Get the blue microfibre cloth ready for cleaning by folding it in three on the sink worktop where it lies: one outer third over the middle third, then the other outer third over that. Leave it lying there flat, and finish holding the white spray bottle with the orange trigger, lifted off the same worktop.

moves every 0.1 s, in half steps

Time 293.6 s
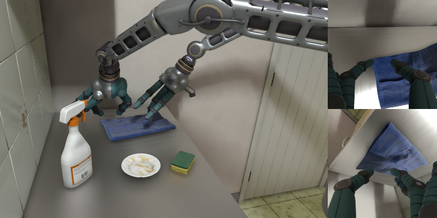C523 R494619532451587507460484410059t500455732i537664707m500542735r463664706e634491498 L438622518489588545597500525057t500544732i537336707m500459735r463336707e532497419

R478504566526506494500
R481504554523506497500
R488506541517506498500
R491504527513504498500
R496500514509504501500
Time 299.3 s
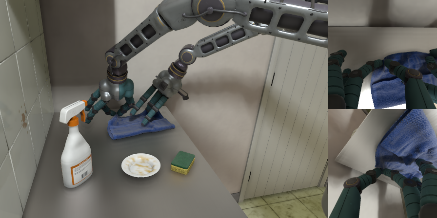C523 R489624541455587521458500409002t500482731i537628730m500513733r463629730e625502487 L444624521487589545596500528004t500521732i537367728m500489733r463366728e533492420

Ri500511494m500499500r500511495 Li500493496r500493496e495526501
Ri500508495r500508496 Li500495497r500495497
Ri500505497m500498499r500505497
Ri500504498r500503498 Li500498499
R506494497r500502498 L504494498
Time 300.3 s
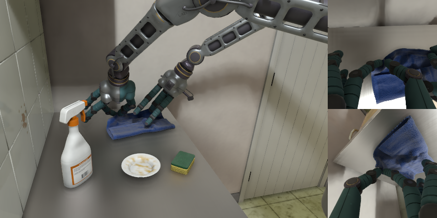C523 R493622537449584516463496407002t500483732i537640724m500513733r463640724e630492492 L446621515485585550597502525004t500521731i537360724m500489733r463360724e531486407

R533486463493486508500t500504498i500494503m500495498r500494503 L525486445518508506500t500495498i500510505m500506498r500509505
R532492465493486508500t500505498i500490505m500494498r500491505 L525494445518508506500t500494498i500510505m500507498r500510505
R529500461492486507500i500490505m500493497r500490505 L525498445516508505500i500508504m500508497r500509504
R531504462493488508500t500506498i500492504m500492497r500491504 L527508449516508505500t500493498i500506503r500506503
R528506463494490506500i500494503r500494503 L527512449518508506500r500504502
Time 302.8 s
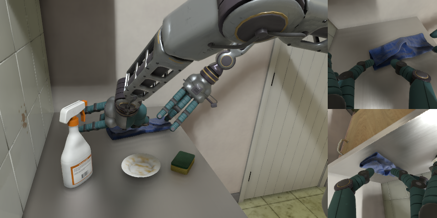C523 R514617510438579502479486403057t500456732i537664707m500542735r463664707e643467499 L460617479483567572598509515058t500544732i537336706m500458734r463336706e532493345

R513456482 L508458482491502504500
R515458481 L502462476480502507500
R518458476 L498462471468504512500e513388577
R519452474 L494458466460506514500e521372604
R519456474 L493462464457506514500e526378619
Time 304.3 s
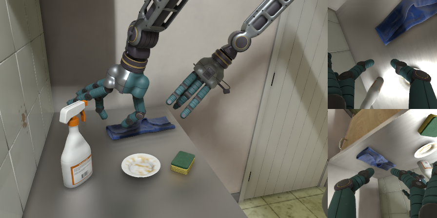C523 R521597498439579502479486403057t500456732i537664707m500542735r463664707e650445488 L455602460469593521594533492058t500544732i537336706m500458734r463336706e547444391

hold
R504496500
R502498501 L503496502
R496504502498500499500 L500500507502498501500
R488510505497500498500 L498508520506496501500
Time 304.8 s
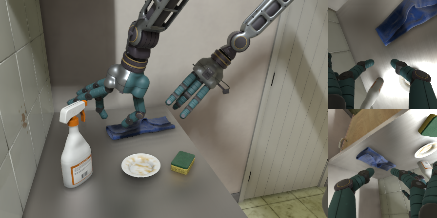C523 R521597499439579502479486403057t500456732i537664707m500542735r463664707e650446489 L455602461469593521594533492058t500544732i537336706m500458734r463336706e547444392

R478518510492500498500 L494514531511494502500
R469524517489500496500 L492518542513492501500
R459532523487500495500e487588562 L489522556519492499500
R454538524485500494500 L487526566521490500500
R450544522484502495500 L485532565523488500500
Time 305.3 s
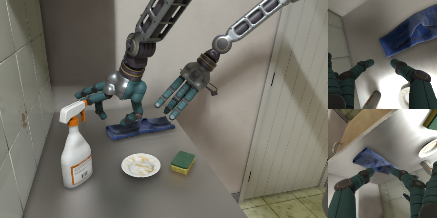C523 R512606503444583494477478405057t500456732i537664707m500542735r463664707e647463500 L452608473468590530594533503058t500544732i537336706m500458734r463336706e543452395

R452548523486502496500 L486534568523490500500
R461546519488502497500 L488536553519492499500
R471542514491502499500 L493534540515494502500
R482538511495502501500 L498530527512496503500
R491534504496500502500 L501528519508498502500
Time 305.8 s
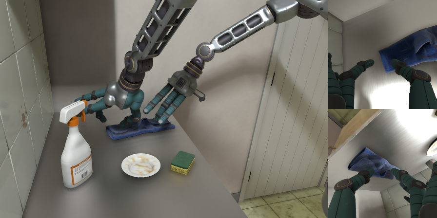C523 R501619507448584486475469408057t500456732i537664707m500542735r463664707e642485507 L448619488466585540594531515058t500544732i537336706m500458734r463336706e537463398

R496530500 L500528507
R500528500 L503528502
R503524499 L502522497502500501500
R503516499 L504516498
R503510499 L503508499
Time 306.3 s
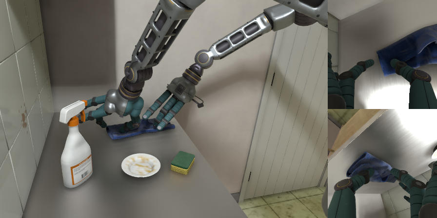C523 R501626507447584486475469408057t500457732i537664707m500542735r463664707e641493508 L448626489466584541594531515057t500544732i537336706m500458734r463336706e534469399

R503506499t500499500 L503504499
Rt500498500
hold
Rt500497500 Lt500502501
R504502498t500496501
hold
R505500499t500496501 L501500498
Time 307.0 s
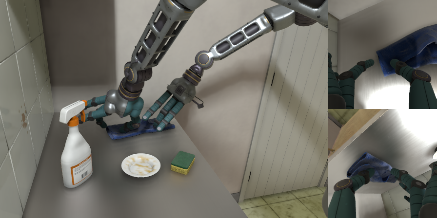C523 R501626508447584486475469408056t500457731i537664707m500542735r463664707e641493507 L448626489466584542594530516057t500543732i537336706m500458734r463336706e534470399

R510500499t500495501 L500500496t500502501
R513500501 L499500495t500503501
R518500501 L496500491
R521500503 L494500490
R522502501t500495502 L494502490
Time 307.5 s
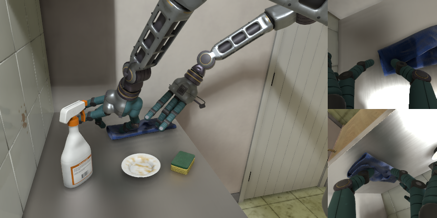C523 R503626508447584486476469408057t500456731i537664707m500542735r463664707e642491509 L447626488466584542594530516059t500546732i537336706m500458734r463336706e533471397

R521500503 L495502488
R521502503 L495502488
R519502504 L495502488t500499500
R515502502 L497502489t500498500
hold
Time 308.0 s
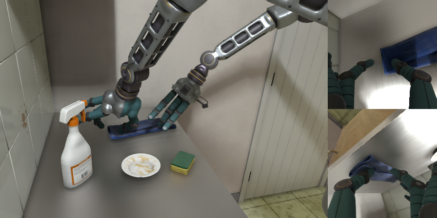C523 R506626509446583486476469408057t500456732i537664707m500542735r463664707e645490511 L446626487466584542594530516061t500547733i537336706m500458734r463336706e533472396

Rt500495501 L498502492t500497499
Lt500496499
hold
hold
R505500499 L502498497t500496500
R504496498 L502494497
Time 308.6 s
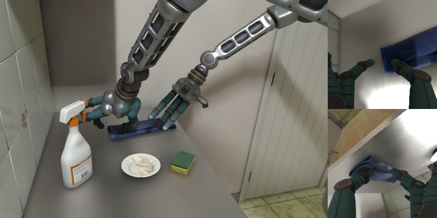C523 R506626509447583486476469408057t500456732i537664707m500542735r463664707e645489511 L446626486466584542594530516058t500545732i537336706m500458734r463336706e533472395

R504488498 L502486497
R504480500t500495500 L501478498
R504468500 L503466499
R505458499 L505458499t500500499
R509454496t500502500 L505452491494500503500t500502500
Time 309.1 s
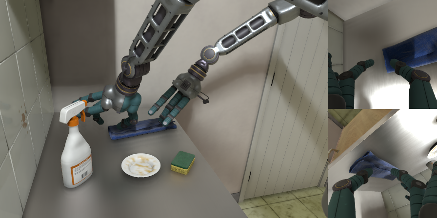C523 R506620509447584486475469408062t500451732i537664707m500542735r463664707e646485510 L446620486465584541594531516056t500542732i537336706m500458734r463336706e535467395

R518456492t500504500 L504452481485502505500e520466530
R531452490 L506442469473504507500
R542446487 L508434454461506508500
R548446484 L508428449454508508500
R549454482 L507436444451508509500
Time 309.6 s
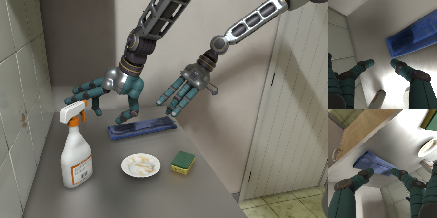C523 R516608506447583486475469408058t500455732i537664707m500542735r463664707e652471511 L447605475461590519592539500057t500544732i537336706m500458734r463336706e546451407

R543466481 L505450447455506506500
R534472485 L504458456462504506500
R527478490 L503468467469502505500
R520480493 L504474477477502503500
R514488496 L504484489486500501500
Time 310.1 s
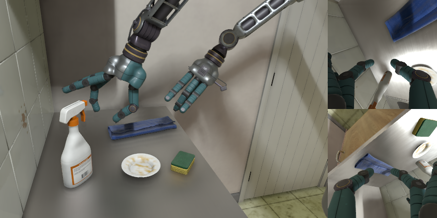C523 R523602503447584486475469408058t500455732i537664707m500542735r463664707e658461510 L447597465458591498590541486057t500544732i537336706m500458734r463336706e554444417

hold
R503496499
hold
Lt500501500
Lt500511504i500507506m500489504r500507506
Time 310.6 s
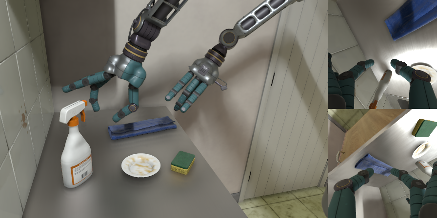C523 R523602503447584486475469408058t500455732i537664707m500542735r463664707e658461511 L447597465458591496590541486058t500544732i537336706m500458734r463336707e554444419

Lt500535507i500521516m500465506r500521515
Lt500555504i500534522m500449503r500537523
Lt500562496i500535520m500440496r500532519
Lt500543494i500527513r500526513
Lm500478495
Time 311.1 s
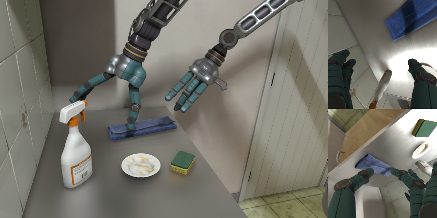C523 R523602503447584486475469408058t500455732i537664707m500542735r463664707e658461511 L447597465458591496590541486197t500613734i537379733m500387736r463378733e554444419

Lm500493498
Lt500506498
hold
Lt500497499i500504500m500503500r500504500
L505496496496502502500t500489500i500510501m500509500r500509500
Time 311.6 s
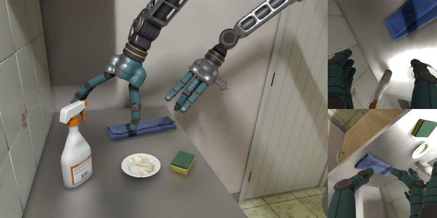C523 R523602503447584486475469408058t500455732i537664707m500542735r463664707e658461511 L447597465458591496590541486202t500616732i537386734m500386735r463386735e554444419

L504496493492502502500t500488500i500513500m500512500r500511500
L505496491486502501500t500491500i500512500m500512500r500511500
L503496488481502501500t500493500i500511500m500511500r500511500e494524527
L504500481476504502500t500495500i500511500m500511500r500511500
L504502477473504503500t500495500i500511500m500511500r500510500
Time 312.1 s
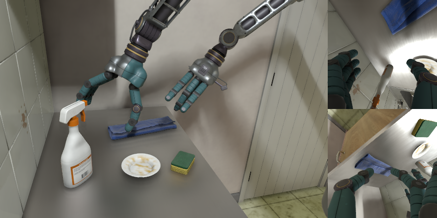C523 R523602503447584486475469408058t500455732i537664707m500542735r463664707e658461511 L447597462457589485589539478171t500603733i537404735m500403735r463403735e555446424

L505500480471504502500t500494500i500511500m500511500r500511500
L506500478471502502500t500492499i500511500m500511500r500511500
L505500480471502502500t500491499i500512500m500512500r500511500
L504502477469504501500t500491499i500512500m500512500r500511500
L503500479469504501500t500491500i500512500m500512500r500511500
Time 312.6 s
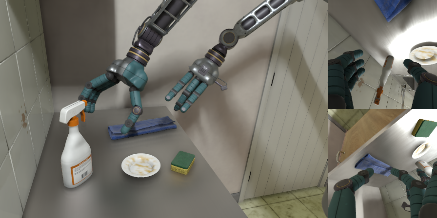C523 R523602503447584486475469408058t500455732i537664707m500542735r463664707e658461511 L448598455456582463588532465139t500590732i537424735m500423735r463422735e556453435

L506500478469504501500t500490500i500505500m500505500r500510500
L506500478469502501500t500490500i500504500m500504500r500504500
L505502480469502501500t500489500r500503500
L504502477469502501500t500499500i500501500m500501500r500500499
L504504477469504501500t500495500i500505500m500505500r500505500
